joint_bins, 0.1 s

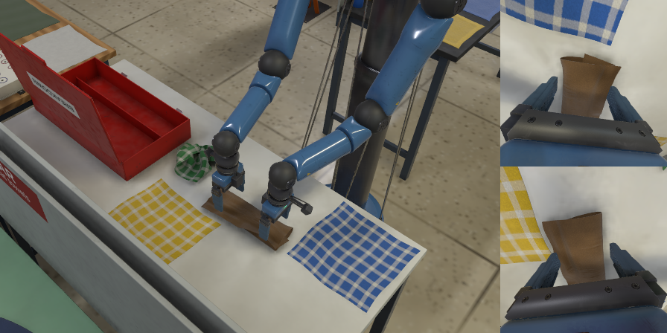R joints -15 26 57 3 -83 -80, 566 -71 47, -1 5 -100, -100 -9 0, 94. L joints -12 21 65 3 -85 -73, 552 101 47, 1 -5 -100, 100 9 0, 94. Torso joints 828. Base. Camera 1336 678 1305, -52 -45 -72, -68 74 3

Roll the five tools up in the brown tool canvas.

128 128 126 128 130 128 255 128 128 126 128 130 128 254 128 128 128 128
